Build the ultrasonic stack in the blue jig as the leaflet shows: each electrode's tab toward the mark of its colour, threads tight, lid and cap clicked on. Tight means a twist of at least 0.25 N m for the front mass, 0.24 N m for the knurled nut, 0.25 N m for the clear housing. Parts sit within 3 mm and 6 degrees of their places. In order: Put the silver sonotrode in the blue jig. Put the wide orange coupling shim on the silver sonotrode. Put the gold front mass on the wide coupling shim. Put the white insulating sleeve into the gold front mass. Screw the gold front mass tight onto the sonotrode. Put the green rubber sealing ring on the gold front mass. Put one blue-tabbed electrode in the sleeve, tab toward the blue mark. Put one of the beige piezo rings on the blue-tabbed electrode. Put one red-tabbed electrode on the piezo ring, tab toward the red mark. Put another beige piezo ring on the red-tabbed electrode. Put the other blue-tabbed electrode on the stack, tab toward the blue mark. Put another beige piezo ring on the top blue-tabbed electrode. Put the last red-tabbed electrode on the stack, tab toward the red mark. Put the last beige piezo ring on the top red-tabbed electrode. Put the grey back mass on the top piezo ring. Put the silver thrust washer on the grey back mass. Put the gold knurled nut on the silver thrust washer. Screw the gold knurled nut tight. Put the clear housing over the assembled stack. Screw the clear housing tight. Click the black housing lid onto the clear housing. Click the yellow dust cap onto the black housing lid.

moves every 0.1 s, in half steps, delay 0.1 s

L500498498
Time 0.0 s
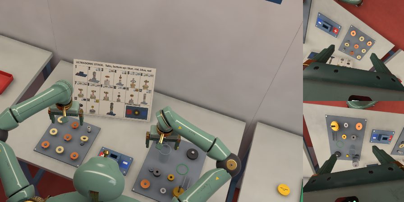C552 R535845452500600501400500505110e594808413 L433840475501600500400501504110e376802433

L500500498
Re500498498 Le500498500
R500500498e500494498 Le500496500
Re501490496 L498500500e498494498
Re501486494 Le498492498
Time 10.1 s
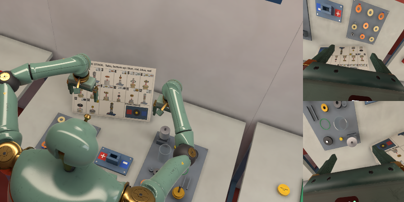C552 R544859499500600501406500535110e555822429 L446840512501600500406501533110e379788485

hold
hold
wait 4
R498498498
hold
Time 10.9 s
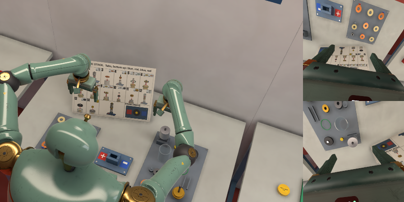C552 R544859499500600500406500535110e555822429 L446840512501600500406501533110e379788485

hold
hold
R500512498498500500460
R502528498498500500460
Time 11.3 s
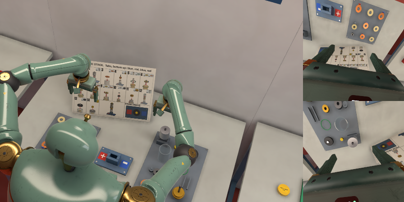C552 R544859499500600500406500535110e555822429 L446840512501600500406501533110e379788485

R503554497498500500465
R503574497
R501590496
R500592498
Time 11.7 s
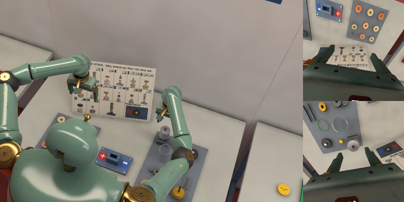C552 R545872498500600499406501535068e554827428 L446840512501600500406501533110e379788485

R500584498502500498500
R500568498
R500548498
R500530500
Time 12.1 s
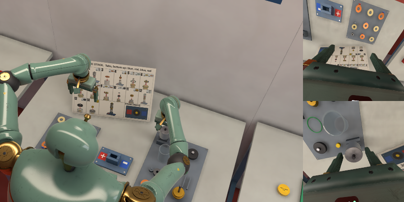C552 R545888498501600499406501535068e551835426 L446840512501600500406501533110e379788485

R500512500
hold
hold
hold
R500500498500500500472
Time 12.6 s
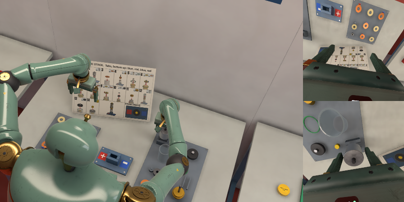C552 R545891498501600499406501535068e550837426 L446840512501600500406501533110e379788485

hold
hold
hold
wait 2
R500488500 L500512498500500500460
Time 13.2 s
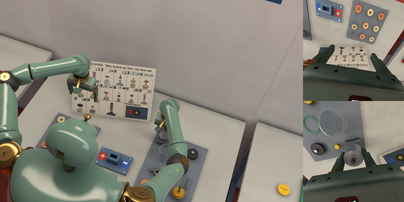C552 R545891498501600499406501535050e550837426 L446840512501600500406501533110e379788485

R500474500 L500528498500500500460
R500448500 L501554496500500500460
R498428500 L503578497500500500460
R491422496 L503600495500500500462
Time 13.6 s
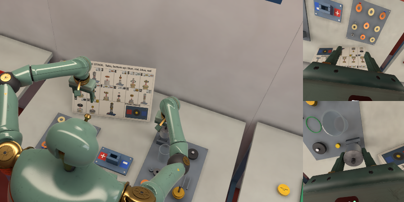C552 R545887498501600499406501535050e551835426 L447846512501600500406501533070e379791485

R477432491 L505612495
R454456478 L505618495
R433478467 L503616495502500500500
R413494457 L503606495
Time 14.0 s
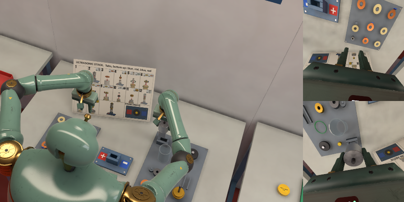C552 R540874496501600500406501535050e554831426 L448868511500600499405501533032e381804486

R402498453 L503592495
R398500450498500502500 L503568497
R398500450e485512505 L500542498
R396500451 L500518498
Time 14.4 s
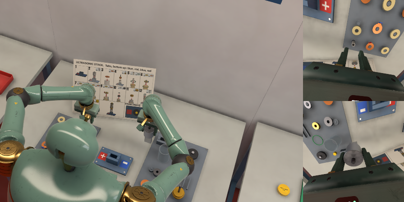C552 R522874487501600500406501535050e555833425 L448888511500600499405500533032e384815485

R396502451
R396500451
R400500452
R409500456
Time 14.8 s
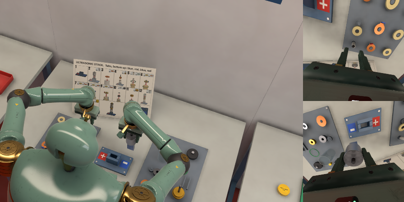C552 R501875478501600500406501535050e550834427 L448890511500600500405500533032e384817485

R422500461e465504519
R445498472
R465498482
R483496492
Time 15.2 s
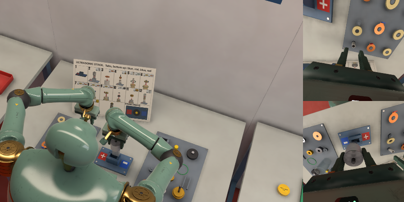C552 R485875470501600500406501535050e544835431 L448890511500600500405500533032e384817485

hold
hold
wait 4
R500500500
R502504502
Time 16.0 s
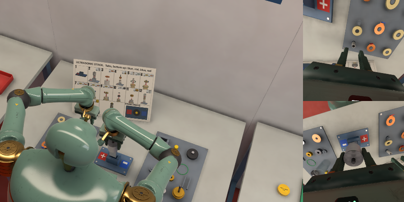C552 R483875469501600500406501535050e543835432 L448890511500600500405500532032e384817485

R501506504
R499506504
R500504502
hold
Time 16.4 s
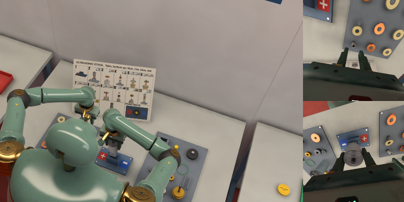C552 R483877470501600500406501535050e542836431 L448890511500600500405500532032e384817485

hold
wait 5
R500498500
R500504500
R498510500
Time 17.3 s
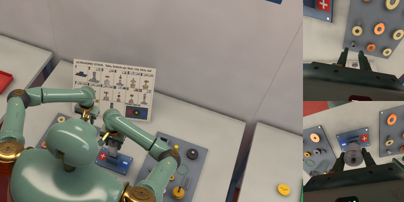C552 R483878470501600500406501535050e542836431 L448890511500600500405500532032e384817485

R498518500
R500528500
R500538498e490536479
R500544498e488540477
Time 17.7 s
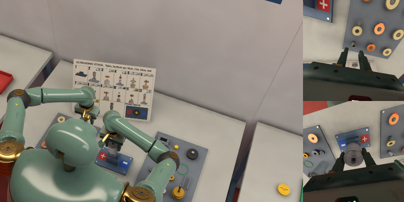C552 R483882470501600500406501535050e541839430 L448890511500600500405500533032e384817485

R500536498
R500522498
R498508500
hold
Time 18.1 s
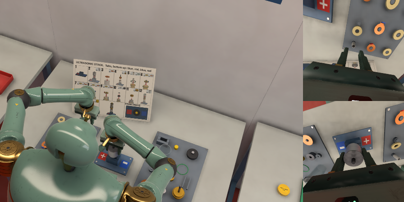C552 R483890470501600500406501535050e539846426 L448890511500600500405500533032e384816485

hold
R500496498
R500496498500500502500
hold
hold
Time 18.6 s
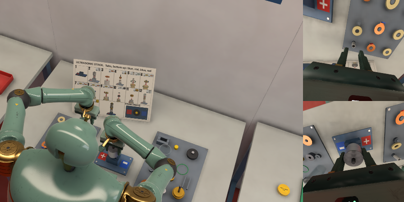C552 R483890470500600499406501535050e539846426 L448890511500600500405500532032e384816485

hold
R500500500500500500514
R500500500500500500512
hold
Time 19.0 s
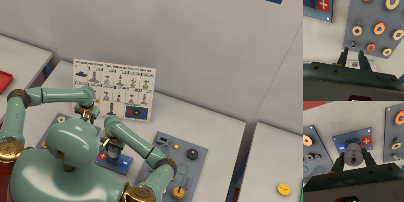C552 R483890470500600499406500535064e539846426 L448890511500600500405500532032e384816485

hold
R500492498
R500482498
R500460498
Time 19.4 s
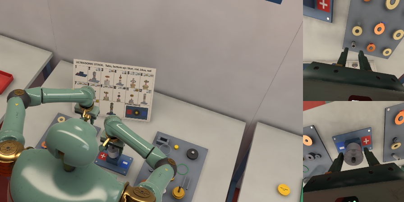C552 R483889470500600499406500535062e539846426 L448890511500600500405500532032e384817485

R500436500
R503424497
R510426490e523448519
R525450479
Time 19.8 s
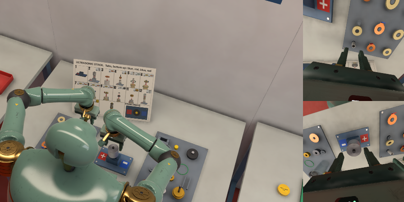C552 R483877470500600500406500535062e542837430 L448890511500600500405500532032e384816485

R540484466
R555518452
R567544445e559536435
R574558440e558548418
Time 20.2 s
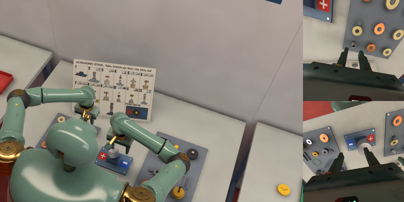C552 R493875462500600500406500535062e551834426 L448890511500600500405500533032e384816485

R577562437e554546407
R577560437500500498500e550538400
R575560436e544532397
R570556441e537524402
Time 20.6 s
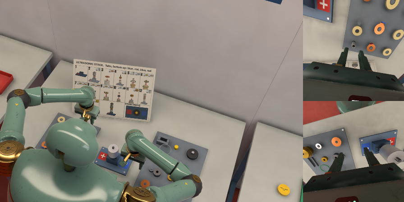C552 R509888450500600500406500535062e563843407 L448890511500600500405500532032e384816485

R564552448e532514409
R552540458e524506427
R535526471
R518514483
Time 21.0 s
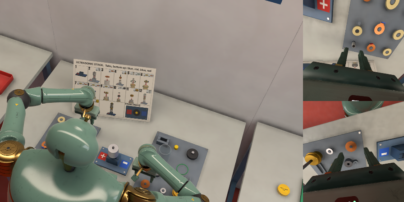C552 R521898439500600500406500535062e570847388 L448890511500600500405500532032e384817485

hold
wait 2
R500500500
hold
hold
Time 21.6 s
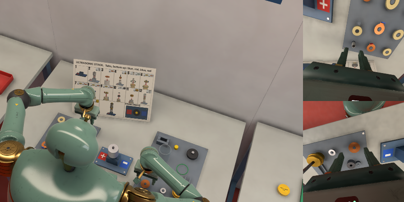C552 R522899438501600500406501535062e571847385 L448890511500600500405500532032e384817485

hold
R500510502
R497524503
R497538503
R500546502
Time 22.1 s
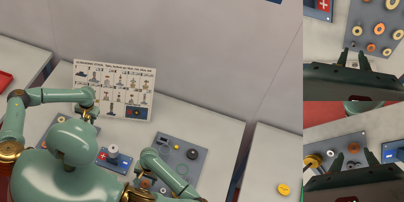C552 R522902439501600499406501535062e570848385 L448890511500600500405500532032e384817485

R500540500
R500526500
R500512500
hold
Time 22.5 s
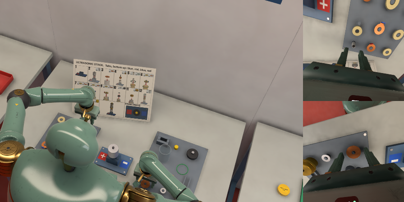C552 R522910439501600499406501535062e568851383 L448890511500600500405500533032e384817485

hold
R500498498500500500476
hold
hold
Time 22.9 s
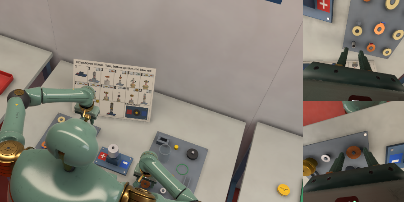C552 R522910439501600499406501535044e568852383 L448890511500600500405500532032e384817485

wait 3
R498488500
R498474500
R495452503
R488436510
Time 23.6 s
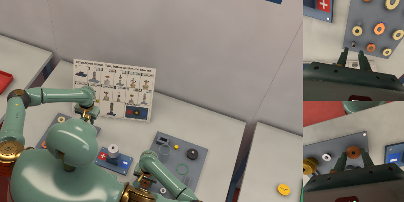C552 R522908439501600500406501535043e568851384 L448890511500600500405500533032e384817485

R468432526
R446436542
R432440553e463488596
R426442558e454484601
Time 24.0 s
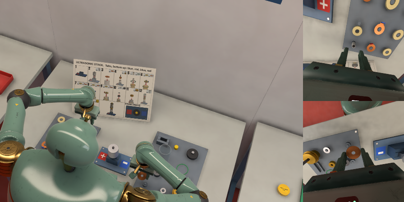C552 R516894444501600500406501535043e568847395 L448890511500600500405500532032e384817485

R424444560
R424444561
R424444561
R426446560e440464579
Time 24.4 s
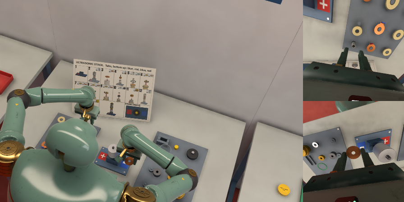C552 R500883457501600499406501535043e558841416 L448890511500600500405500532032e384817485

R434452551502500502500e442470563
R444462541e449476546
R461488529
R475512519
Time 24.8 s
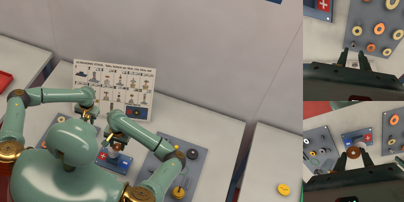C552 R486873468500600500406501535043e546834430 L448890511500600500405500532032e384816485

R490526508
R498526502
R500516498
hold
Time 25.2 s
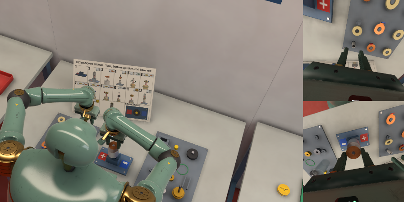C552 R483877470500600500406500535043e542837431 L448890511500600500405500533032e384817485

hold
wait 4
R498500500500500498500
R496502499501500496500
R496506499
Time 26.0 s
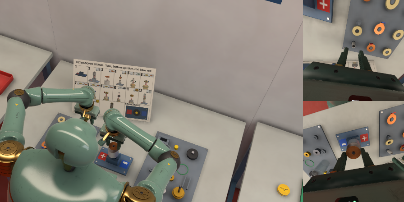C552 R483878470501600500406500535043e542837430 L448890511500600500405500532032e384816485

R498510498
R500512498
R502514498
R500512500
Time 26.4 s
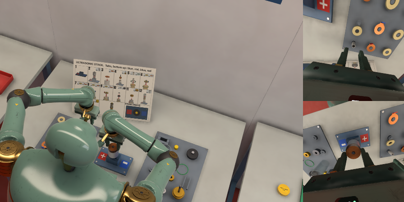C552 R483880470502600500406502535043e541838430 L448890511500600500405500532032e384816485

R500510500
R500506500
hold
hold
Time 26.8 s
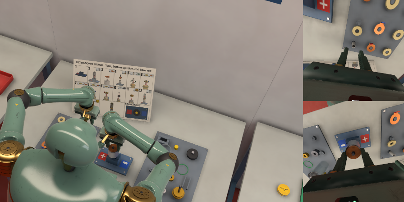C552 R483882470502600500406502535043e540840429 L448890511500600500405500532032e384816485

hold
hold
R500500498500500500514
R500500498500500500513
hold
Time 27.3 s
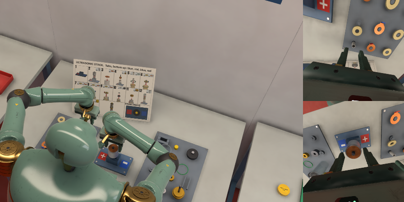C552 R483882470502600500406502535057e540840429 L448890511500600500405500532032e384816485

hold
R498492500
R498482500
R503468497500496500520e507484508
R512456492500490500500
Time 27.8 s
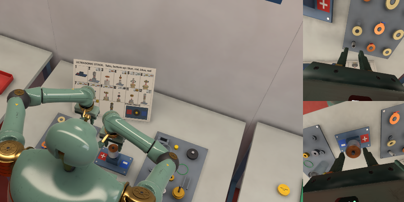C552 R483881470502600500406502535056e541839430 L448890511500600500405500532032e384816485

R526460483500478500500
R547478473500460500500
R569498462498442500500e555518452
R586508453498428500500e561532433
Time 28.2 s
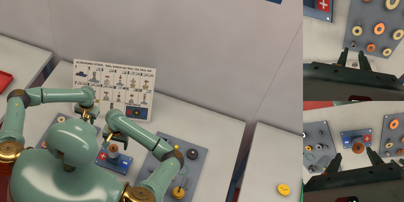C552 R488873467502600501402501519076e547835429 L448890511500600500405500533032e384817485

R593512448498422500500e568528422
R594514444498420500500e571514417
R595514447498418500500
R595514447498418500500
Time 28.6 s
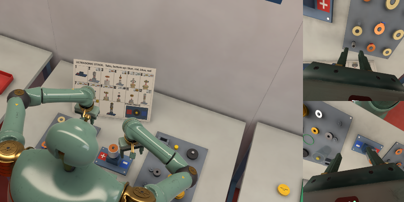C552 R507876457501600501406501466076e561840413 L448890511500600500405500533032e384817485

R595516447498420498500
R595516447500420498500e544506399
R595514447500418500500e537502395
R597514447498418500500e526504395
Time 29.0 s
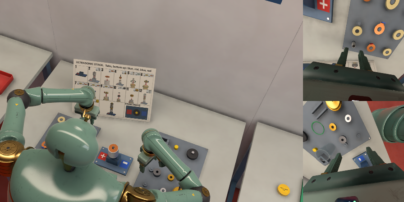C552 R526878446501600501440501420076e571843393 L448890511500600500405500532032e384817485

R597514447498420498500e515504399
R595514447500420498500e509502402
R588512449500424498500e505498411
R581512456500432498500e497498426
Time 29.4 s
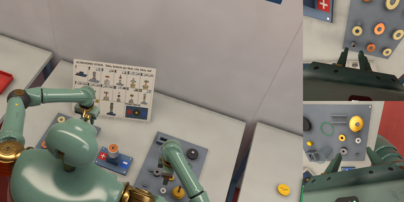C552 R546881436500600500495500400076e575844371 L448890511500600500405500532032e384817485

R562510466498448498500e495500446
R542506476498466498500
R523504487498482500500
R509502494500492500500
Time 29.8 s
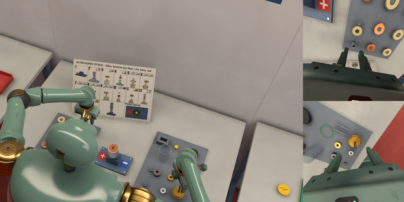C552 R559883428501600500533500406076e575844359 L448890511500600500405500532032e384817485

hold
hold
hold
hold
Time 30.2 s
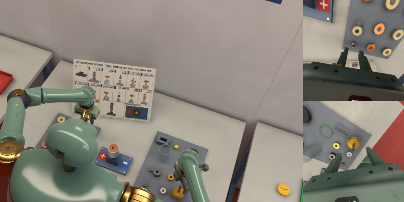C552 R561883428501600500537500407076e574844358 L448890511500600500405500532032e384817485

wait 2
R500508500
R500520498
R498540498
R498558498e461548492
